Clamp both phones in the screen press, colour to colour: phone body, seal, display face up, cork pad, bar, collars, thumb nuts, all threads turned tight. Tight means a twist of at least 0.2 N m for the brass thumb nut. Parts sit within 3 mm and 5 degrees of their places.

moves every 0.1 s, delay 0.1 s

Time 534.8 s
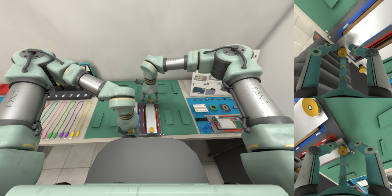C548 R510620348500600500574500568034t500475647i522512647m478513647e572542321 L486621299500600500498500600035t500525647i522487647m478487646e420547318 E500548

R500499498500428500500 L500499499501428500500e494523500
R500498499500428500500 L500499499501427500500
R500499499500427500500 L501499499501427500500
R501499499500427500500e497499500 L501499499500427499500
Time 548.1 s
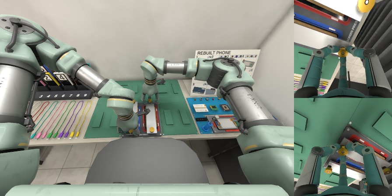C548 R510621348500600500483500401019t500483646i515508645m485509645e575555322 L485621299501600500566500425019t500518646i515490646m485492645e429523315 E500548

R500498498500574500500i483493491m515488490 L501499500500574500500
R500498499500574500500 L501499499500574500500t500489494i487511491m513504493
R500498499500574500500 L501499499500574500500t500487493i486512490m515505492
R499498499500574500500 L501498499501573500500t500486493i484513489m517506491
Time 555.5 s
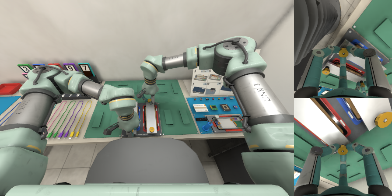C548 R503618351500600501484499599019t500481646i516509645m487509645e564536324 L479618302500600501416499554019t500519646i513491644m485492645e412553320 E500548

R502498498501574500500 L500498498500573500500
R502498498501574500500 L500498499500574500500
R501498498501574500500m510492494 L500498499501574501500t500485493i487511492m516509491e502472500
R501498498501574500500 L500498499501574501500t500487494i488510493m514508492
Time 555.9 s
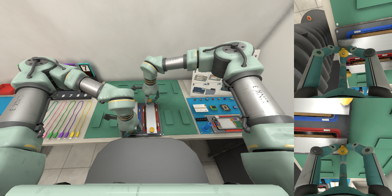C548 R511621348501600501561499579019t500481646i516509645m487509645e572542321 L486621299501600501481500598019t500519646i514491644m485492645e420547317 E500548

R501498498501575500500t500513494i485491492m511490493 L500498499501573500500
R501498498501574500500t500511495i488493493m509491494 L500499499500573500500
R501498498500575500500 L500498499500573500500
R500498498500574500500 L500498500500574501500e507474497
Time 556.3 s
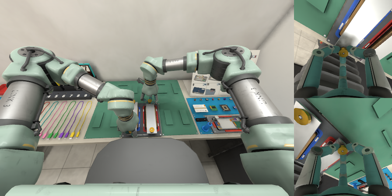C548 R511621348502600500599498510019t500481646i516509645m486508645e573545321 L485622299501600501557499582019t500519646i514491645m486491645e422540317 E500548

R500498497500574500500 L500498500501574501500t500486493i487511491m514509491
R500498497501574500500 L500498500501574500500t500487494i489510493m513509493
R500498498501574500500t500512494i487492493m511491493 L500498500500574500500t500485493i486512491m515510491
R500498498501575500500t500515493i485491491m513490492 L501498500500574500500t500483492i484513489m518511489e509479497
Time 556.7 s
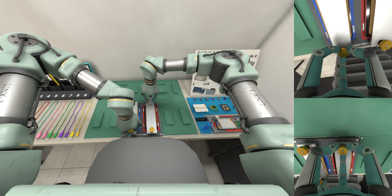C548 R510621347501600499576499435019t500481646i515509645m486508645e574548321 L485621299501600500599499515019t500519646i514492645m485491645e424532316 E500548

R500498498500575500500t500513493i487492492m511491493e500517501 L501498499500573501500t500481490i482514487m520513487
R500498498500575500500t500512494i488492493m509491494 L501499499501573500500
R500498499500574500500t500514493i486491492m512490492 L501499499501573500500t500487494i489511493m513509493e513479496
R500498499500574500500t500513494i487492493m510491493 L501498499500574500500t500488494i490510493m511508493
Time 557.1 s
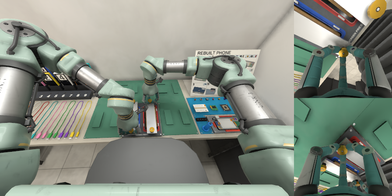C548 R510621347500600499504499400019t500481646i515508645m486508645e575553321 L485621299501600500579499439018t500519646i514492644m486491645e428525315 E500548

R499498499500574500500m511491493 L501498499500574501500t500486493i488511492m514510491
R500498499500574500500t500515493i485490491m514489491 L502499499500574501500t500484492i485513490m516511490
R500498499500574500500t500513494i487491493m512491493 L502499499501574500500t500488494i489510493m512509493
R500498500500574500500e499521499 L502498498500574500500
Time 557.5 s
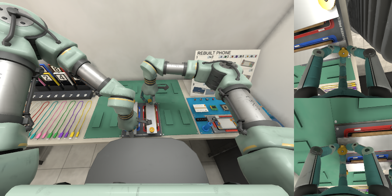C548 R510621347500600499430499428019t500481646i515508645m486508645e575558321 L486621300500600500510500401018t500519646i514492645m486491645e433519314 E500548

R500498500500574500500t500515492i485490491m514489491 L501498498500574500500t500487493i489511492m513509492
R501498500500574500500t500517491i483489489m516488489 L501499498500573501500t500485493i487512491m514510491e517482495
R501498500501574500500t500513494i488491493m511491493 L501499498501573500500m515510491
R501498499501574500500 L501499497501573500500t500483492i485513490m516511490
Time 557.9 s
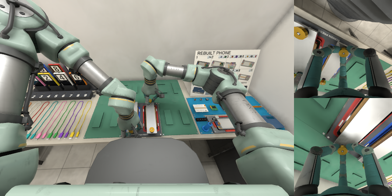C548 R502617349499600499400499500018t500481645i515509645m486508645e568561323 L479617300500600500436500423019t500519646i514492645m486492645e431509312 E500548

R501498499501571500500i487491492m511490493 L500498497501570500500t500486494i489511493m513509493
R501498499500552500500 L500498498500552501500
R501498499500530500500 Li490511493
Rm510490493 Lt500487494m512509493
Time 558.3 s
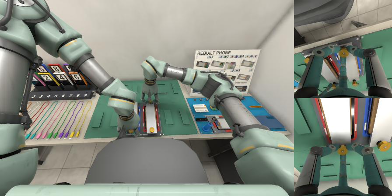C548 R510621348499600501425499566019t500481646i515509645m486508645e574569320 L486621299500600500401500484019t500519646i514492645m485492645e442509310 E500548

hold
Rt500514493i486490491m511489492 Lt500488494i491510493m511508493
Rt500513494i487491492m510490493 Li491510494m510508493
Lm510508494
